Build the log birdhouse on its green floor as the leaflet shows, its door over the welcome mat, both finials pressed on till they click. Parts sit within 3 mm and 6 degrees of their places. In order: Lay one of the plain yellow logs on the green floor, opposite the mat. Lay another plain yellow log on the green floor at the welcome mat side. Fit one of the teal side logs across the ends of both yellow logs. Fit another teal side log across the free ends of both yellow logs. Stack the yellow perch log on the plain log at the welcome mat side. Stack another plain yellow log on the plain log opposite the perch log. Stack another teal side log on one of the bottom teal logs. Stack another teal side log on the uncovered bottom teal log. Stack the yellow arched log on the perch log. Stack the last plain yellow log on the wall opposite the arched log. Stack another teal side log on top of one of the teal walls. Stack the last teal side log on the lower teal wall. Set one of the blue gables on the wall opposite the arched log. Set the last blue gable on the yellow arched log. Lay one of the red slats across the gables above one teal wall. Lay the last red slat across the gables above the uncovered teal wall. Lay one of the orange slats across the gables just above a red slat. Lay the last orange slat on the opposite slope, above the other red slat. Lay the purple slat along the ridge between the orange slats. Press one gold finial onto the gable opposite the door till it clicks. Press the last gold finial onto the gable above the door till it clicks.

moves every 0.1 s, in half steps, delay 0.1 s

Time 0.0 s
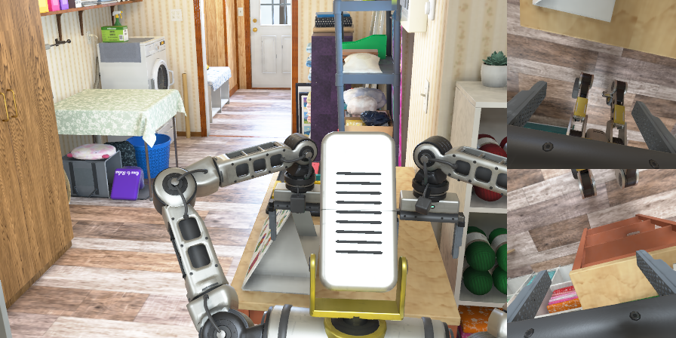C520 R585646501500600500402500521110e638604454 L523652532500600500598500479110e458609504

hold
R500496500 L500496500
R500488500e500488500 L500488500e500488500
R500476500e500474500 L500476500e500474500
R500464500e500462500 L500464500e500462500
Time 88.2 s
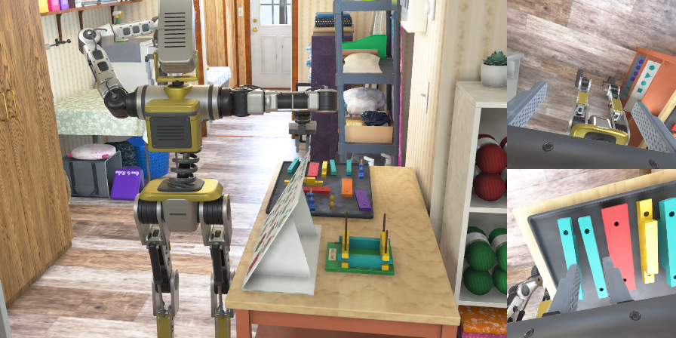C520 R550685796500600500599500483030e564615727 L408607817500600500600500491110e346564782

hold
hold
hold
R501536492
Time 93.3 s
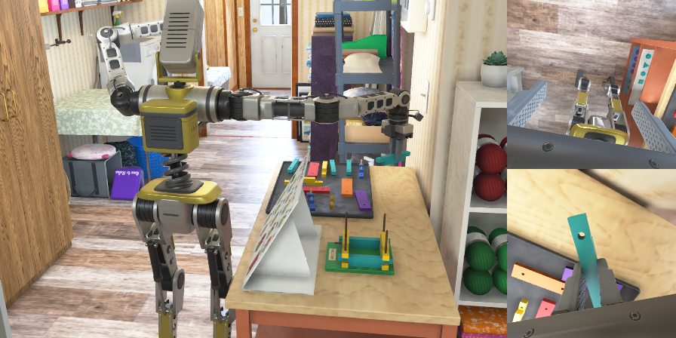C520 R625666705500600500544500410017e557613680 L433607818500600500594500467110e364564799

B496501422
B495500420
L500500500 B495500419
B495500419
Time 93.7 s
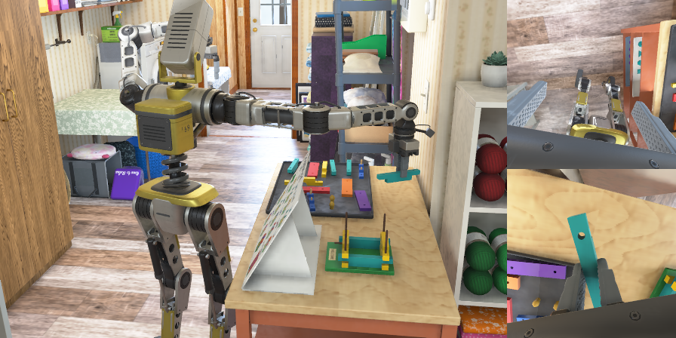C520 R616666658500600500522500402017e544613650 L456607813500600500584500446110e384564811

B496501421
R500498500 B496500425
B496500430
B496500437
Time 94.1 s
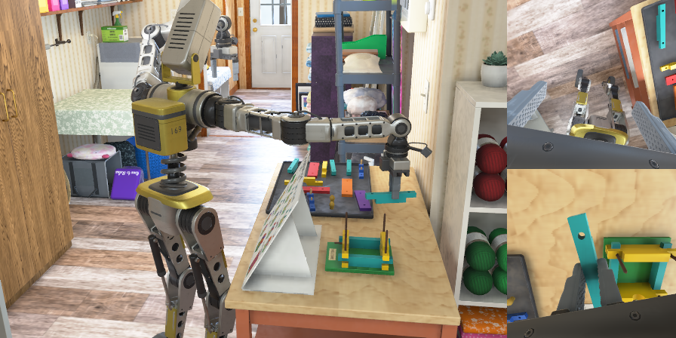C520 R597666616500600500499500400017e525613625 L476607804500600500570500428110e406564818

B497501444
R501498503 B497500452
B498500461
R501500503 L500500500 B498500472
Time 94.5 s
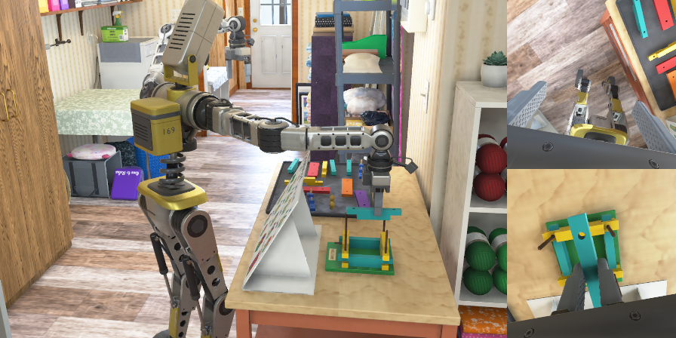C520 R580666592500600500485500401017e510613611 L488607796500600500558500419110e421564820

L499500502 B499500482
R501500503
R503500503 L499500502
hold
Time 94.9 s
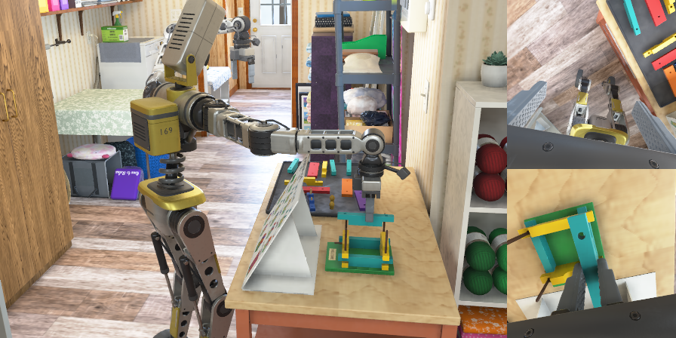C520 R576666588500600500482500402017e507613609 L490607794500600500556500417110e424564820

hold
hold
hold
hold
R502526501
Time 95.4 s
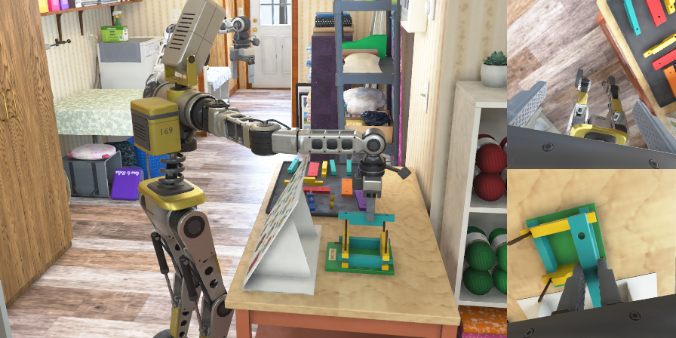C520 R576666588500600500482500402017e507613609 L490607794500600500556500417110e423564820

R504550500
R504548500500498500500
R501536498
R498546499
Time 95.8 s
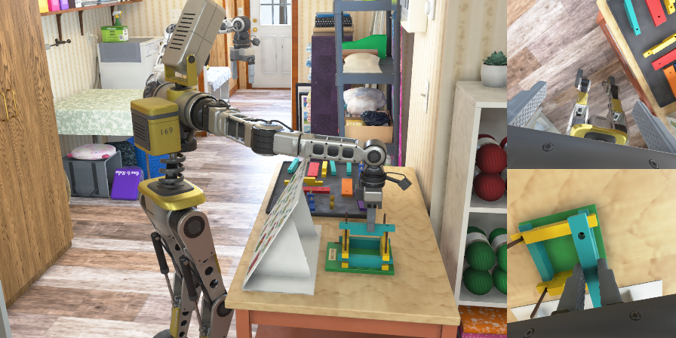C520 R577675588500600500482500402017e508613610 L490607794500600500556500417110e423564820

R499562497
R501566498
R501556498
R500536500
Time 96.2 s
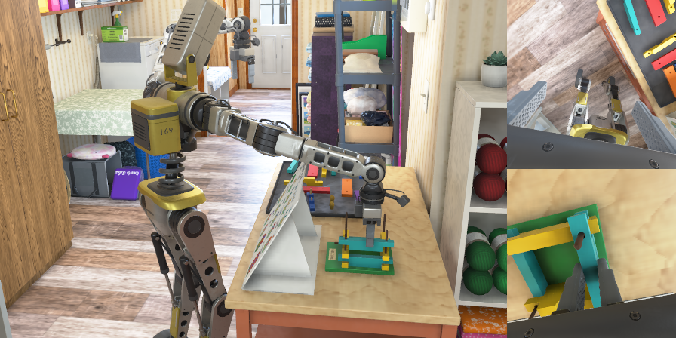C520 R577688588500600500482500402017e511614611 L490607794500600500556500417110e423564820

R500518500
R500508500
hold
hold
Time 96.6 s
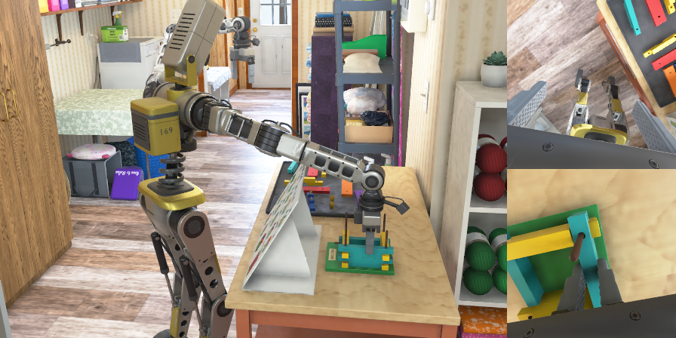C520 R577690588500600500482500402017e512615612 L490607794500600500556500417110e423564820

R500500500500500500510
R500500500500500500509
hold
hold
R500496500
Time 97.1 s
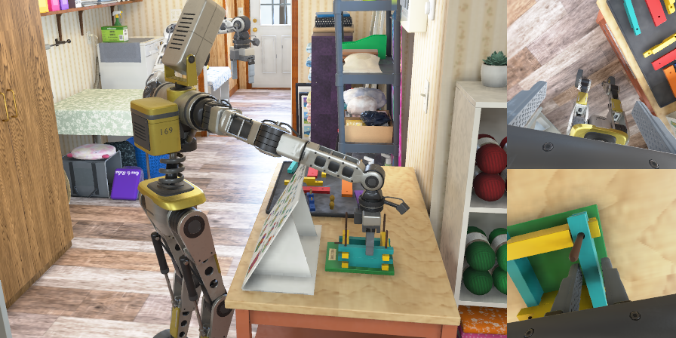C520 R577690588500600500482500402026e512615612 L490607794500600500556500417110e423564820

R500474500
R499450502
R502426516500492500500
R504414538500484500500
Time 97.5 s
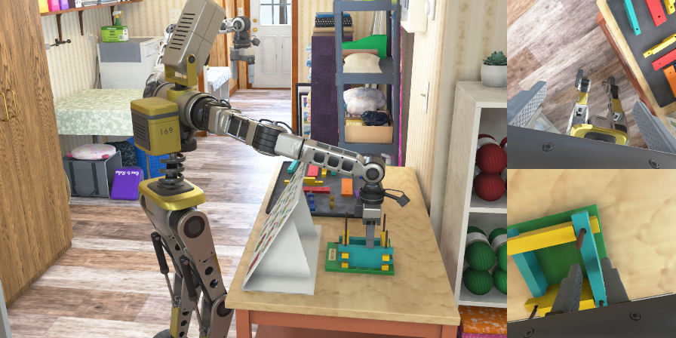C520 R577681589500600500485500401026e509613610 L490607794500600500556500417110e423564820

R508428575500480500500
R512456609500476500508
R517480628499474502500
R516494634501476503500
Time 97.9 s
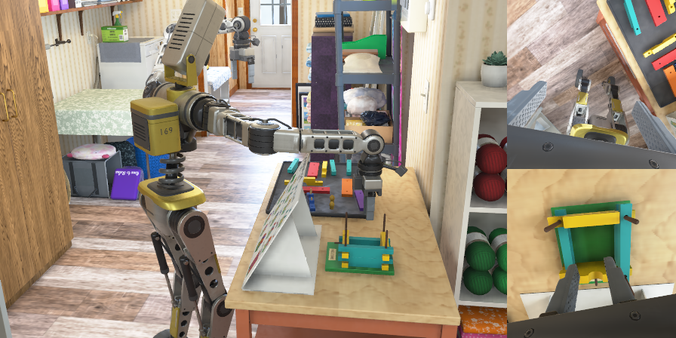C520 R579670610500600499501499400034e507612609 L490607794500600500556500417110e423564820

R514502635502476501500
R508502635502474501500
R499504634500474500500
R495506634500476500500
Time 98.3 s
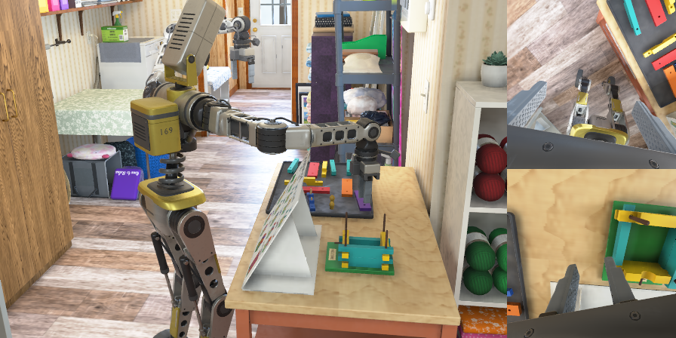C520 R581670638500600499520499402034e514613613 L490607794500600500556500417110e423564820

R490508634502476501500
R487508633502476501500
R485510632502474501500e547502543 Le500500500
R483512631500474500500
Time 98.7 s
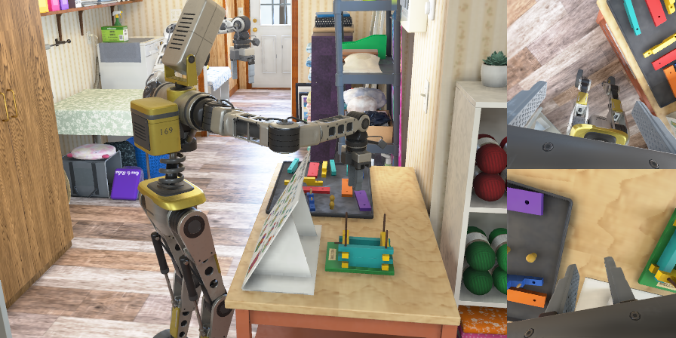C520 R578672667500600500537500407034e523615621 L490607794500600500556500417110e423564820

R480512632500476500500
R477516631500476500500
R475516630502474501500
R472516631502474501500
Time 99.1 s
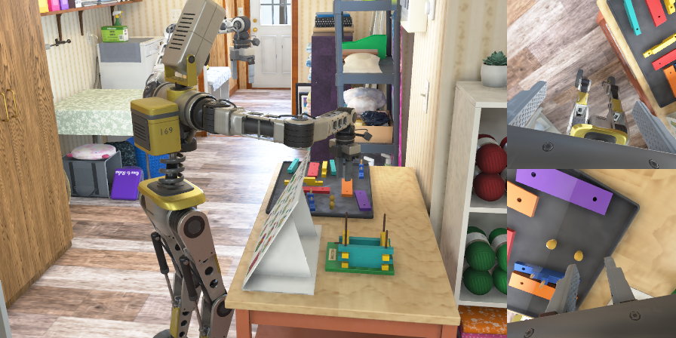C520 R574675695500600499554500416034e534616635 L490607794500600500556500417110e423564820

R470516631500476500500e544504587
R471516629501476498500
R471514629503476499500
R467516629502476501500
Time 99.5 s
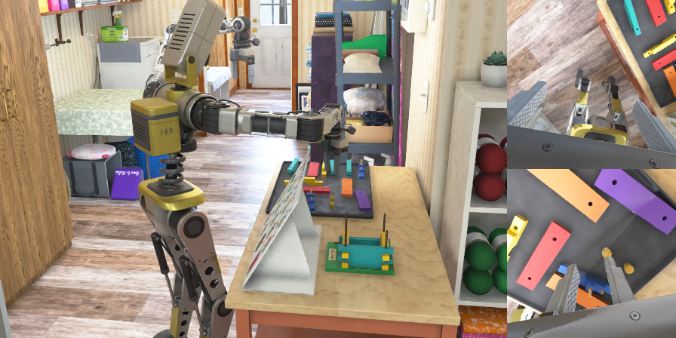C520 R567679723500600500568500427034e543618655 L490607794500600500556500417110e423564820

R465516628500474500500
R465516628500474500500
R463514627500476500500
R461512627502476501500
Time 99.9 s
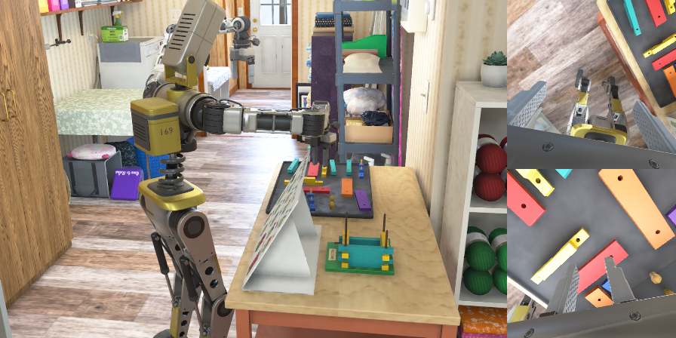C520 R560682750500600499581500441034e545621681 L490607794500600500556500417110e423564820

R461510627503476499500
R461510627501476498500
R461510627501474498500
R460512624501474498500
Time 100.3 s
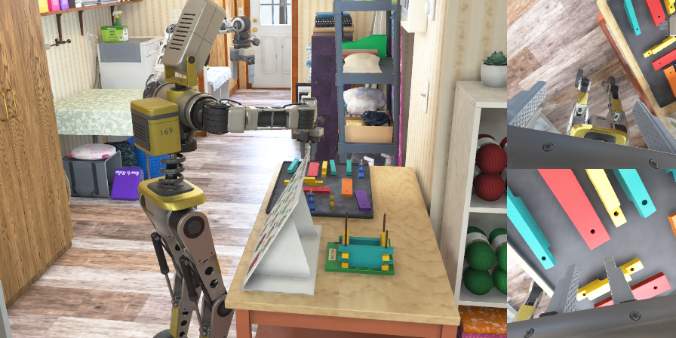C520 R551684778500600499590500457034e537623708 L490607794500600500556500417110e423564820

R465510607503480499500
R472508586503484499500
R482504560501488498500
R490502539500492500500
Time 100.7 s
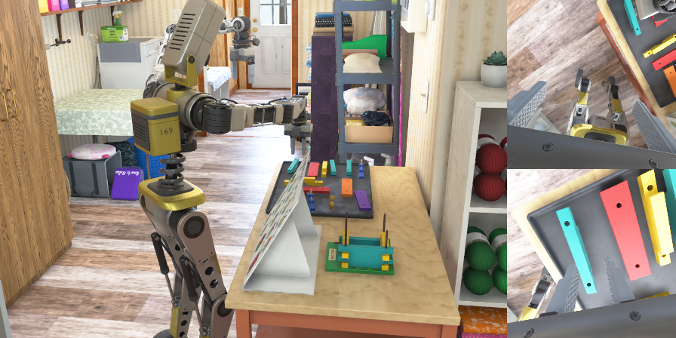C520 R544686796500600500595500469034e520623729 L490607794500600500556500417110e423564820

R499500519
hold
R503500499501500498500
hold
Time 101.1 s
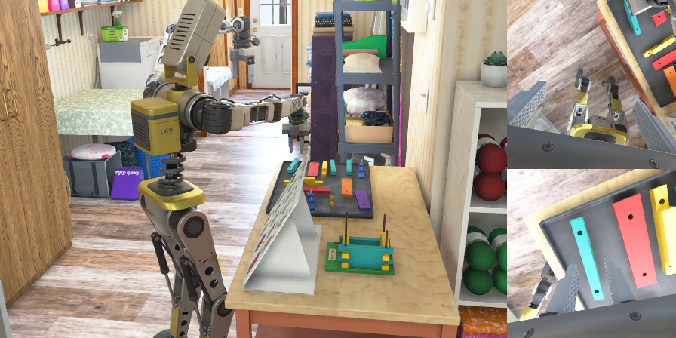C520 R544686799500600500595500470034e515623733 L490607794500600500556500417110e423564820

hold
R490532494500498500500
R479562487
R485564489500498500500
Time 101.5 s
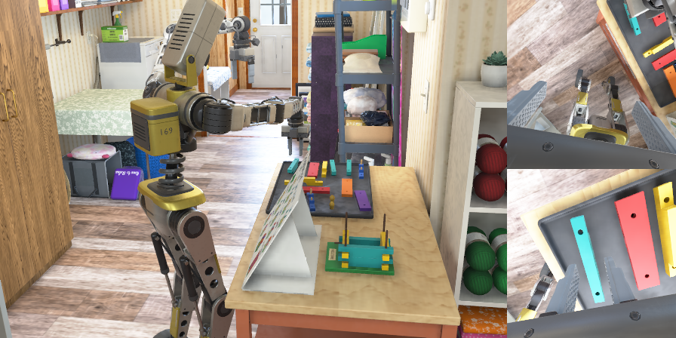C520 R541692797500600500596500471034e518626730 L490607794500600500556500417110e423564820

R495544496
R498528499
R500516500
R500508500
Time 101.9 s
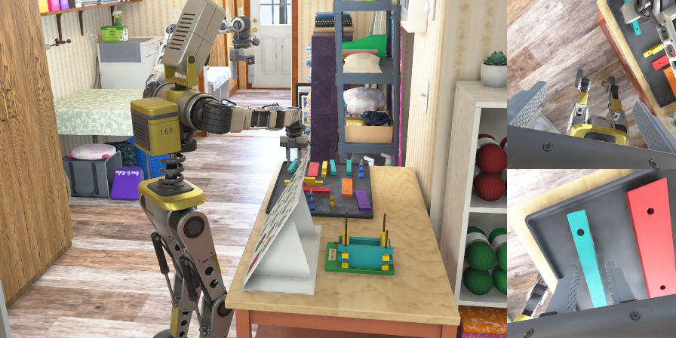C520 R541699797500600500596500471034e517630731 L490607794500600500556500417110e423564820

hold
hold
R500500500500500500466
hold
hold
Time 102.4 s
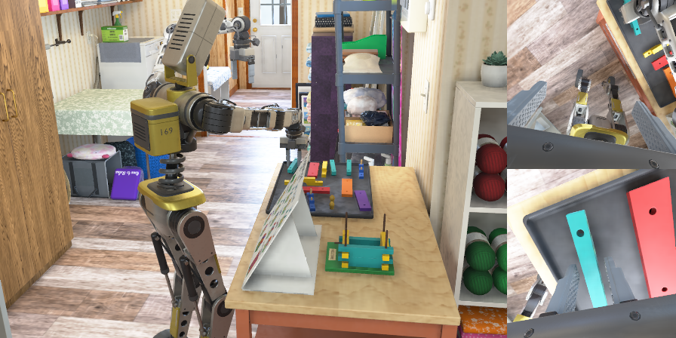C520 R541700797500600500596500471020e516630731 L490607794500600500556500417110e423564820

hold
hold
hold
R500474500500502500500
R502448496500506500500
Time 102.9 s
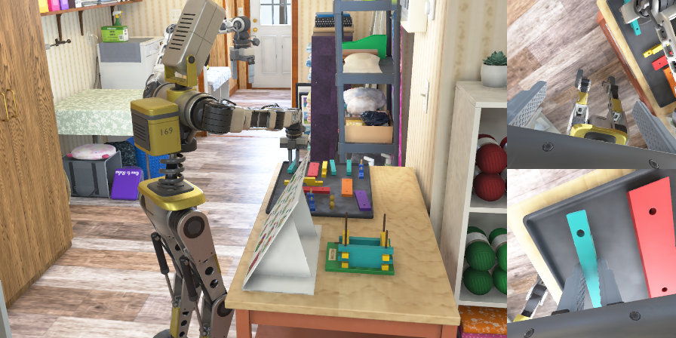C520 R541698797500600500596500471017e517629730 L490607794500600500556500417110e423564820

R509426478500514500500
R516420450500520500500
R527434418499526502500
R536456391499528502500
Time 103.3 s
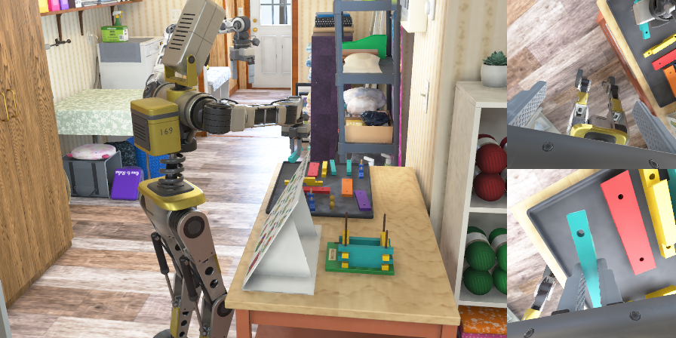C520 R544683787501600500591499458017e532622716 L490607794500600500556500417110e423564820

R542476377499528502500
R543486373499528502500
R541490372499528502500
R541486372499530502500
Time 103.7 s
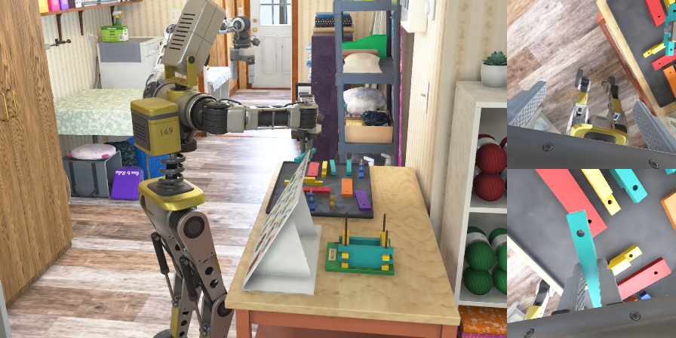C520 R553679761501600500580500441017e543620689 L490607794500600500556500417110e423564820

R539482373499530502500
R539480373499528502500
R537480373497528501500e493480385
R537480373498528499500
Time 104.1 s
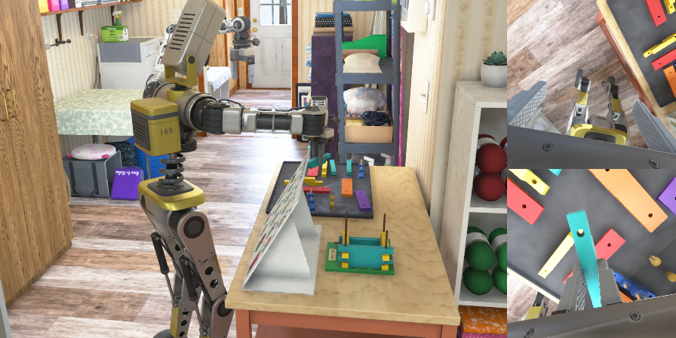C520 R561674734500600500566500425017e544617664 L490607794500600500556500417110e423564820

R536480374500528500500
R534478374499528502500
R533478373499528502500
R531482372500528500500
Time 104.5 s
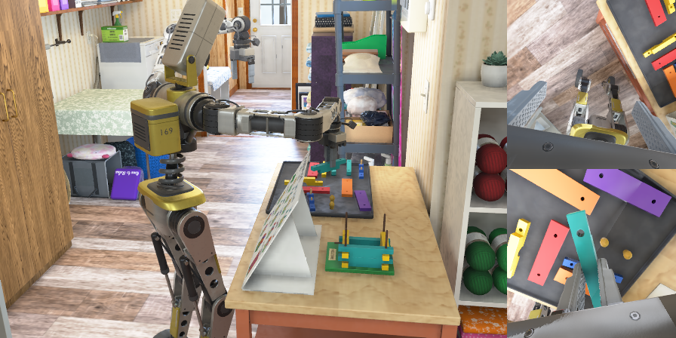C520 R569670707500600501549501413017e538615642 L490607794500600500556500417110e423564820

R529484371498528499500
R529486371498528499500
R528488373500528500500
R524490372499528502500
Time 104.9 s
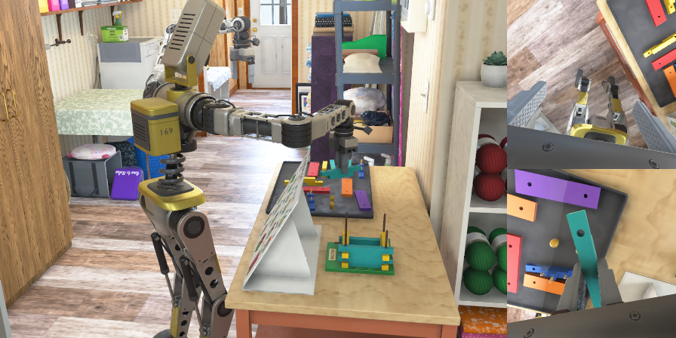C520 R575667680500600501530500405017e527614625 L490607794500600500556500417110e423564820

R522492371499528502500
R521496370498528499500
R519500369498528499500
R515500368498528499500
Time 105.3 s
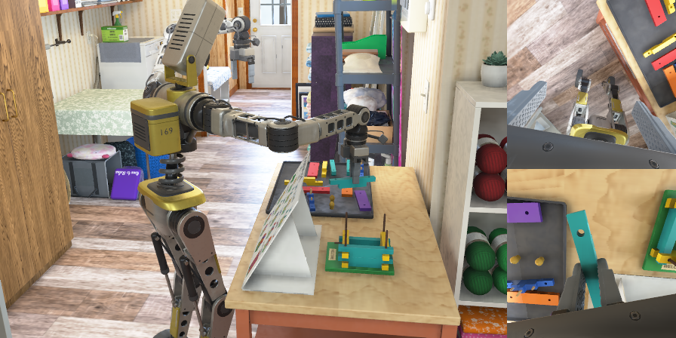C520 R579666652500600500509500400017e517614616 L490607794500600500556500417110e423564820

R511500368500528500500
R507500371500528500500
R504500389498524499500
R500500411498520499500
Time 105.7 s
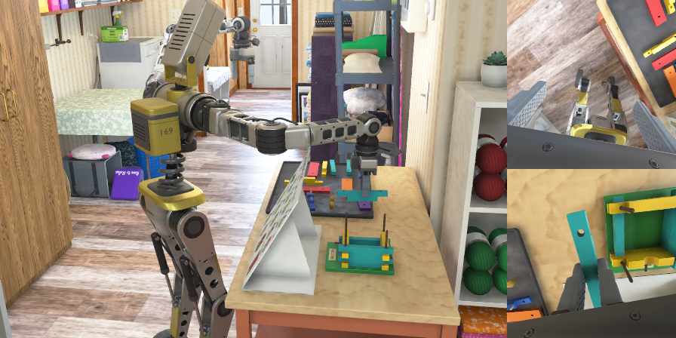C520 R581666625500600500489500401017e510613611 L490607794500600500556500417110e423564820

R499500439498514499500
R499500461500508500500
R499500480
hold
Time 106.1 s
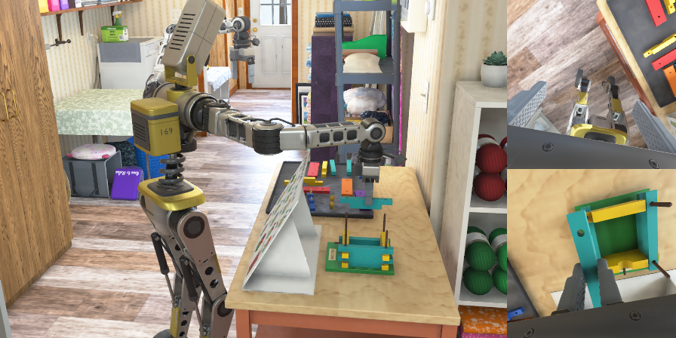C520 R581666615500600500482500402017e509613610 L490607794500600500556500417110e423564820

R500500500498500499500
hold
hold
R502524501500502500500
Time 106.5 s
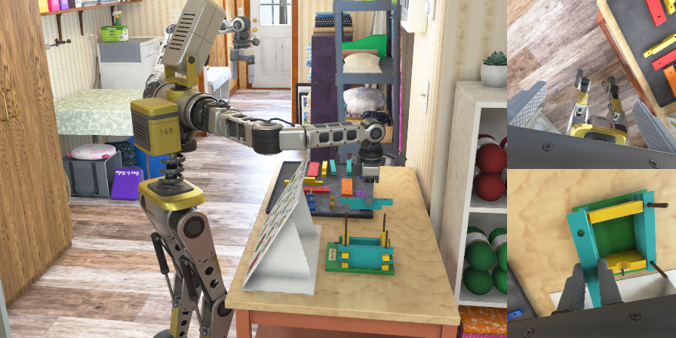C520 R581666615500600500482500402017e509613610 L490607794500600500556500417110e423564820

R502548501
R502548501
R502538501
R499546502
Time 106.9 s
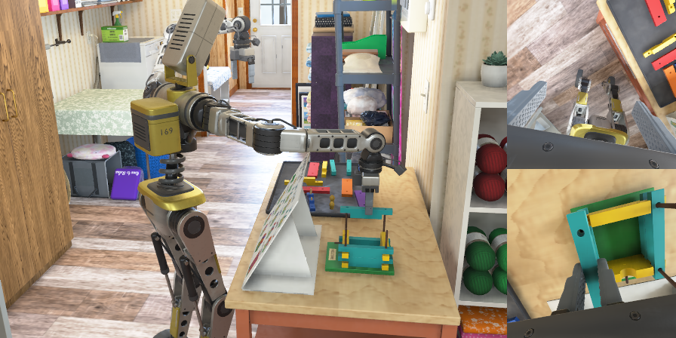C520 R581675615500600500481500402017e510613610 L490607794500600500556500417110e423564820

R500560500
R500564500
R500558500
R500538500
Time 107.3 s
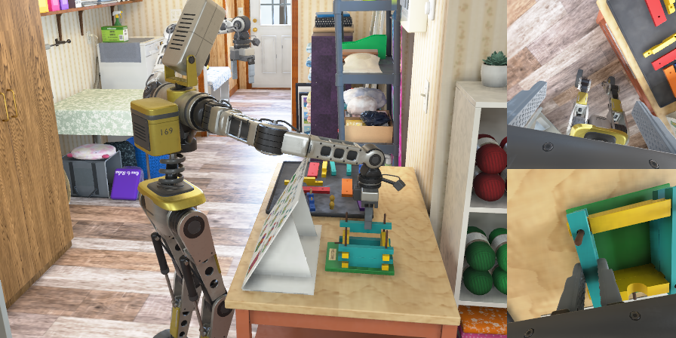C520 R581688615500600500482500402017e512614612 L490607794500600500556500417110e423564820

R500518500
R500506500
hold
hold
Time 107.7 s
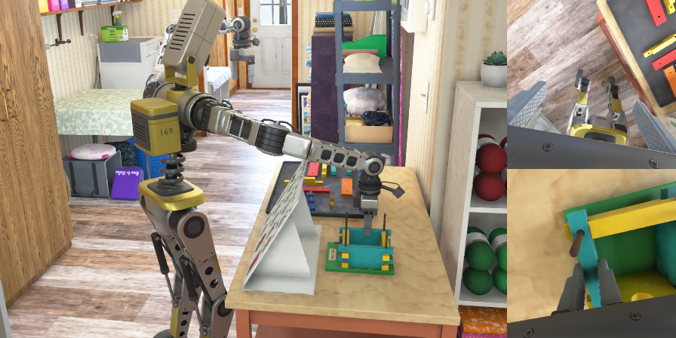C520 R581690615500600500481500402017e512614612 L490607794500600500556500417110e423564820

R500500500500500500510
R500500500500500500509
hold
hold
R500496500
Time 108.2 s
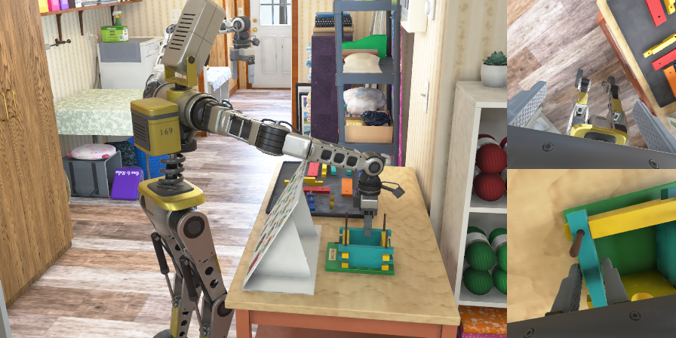C520 R581690615500600500481500402026e512614612 L490607794500600500556500417110e423564820

R500476500
R501450503
R498426514
R497414533
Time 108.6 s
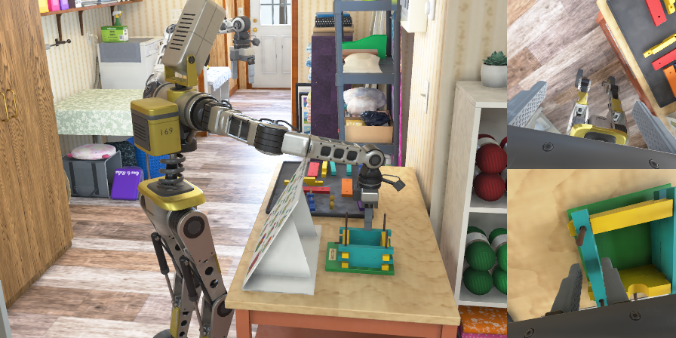C520 R581681617500600500482500402026e510613611 L490607794500600500556500417110e423564820

R496430572
R497454607502500501508
R496480626
R496494632499498502500
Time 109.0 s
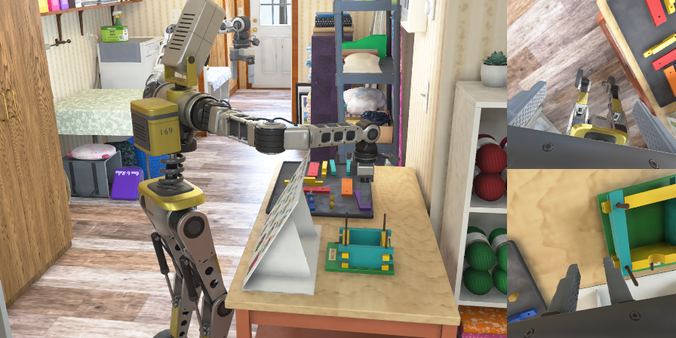C520 R580670637501600500482500402034e512613612 L490607794500600500556500417110e423564820

R492502631
R489504632
R484508629
R479512630502498501500
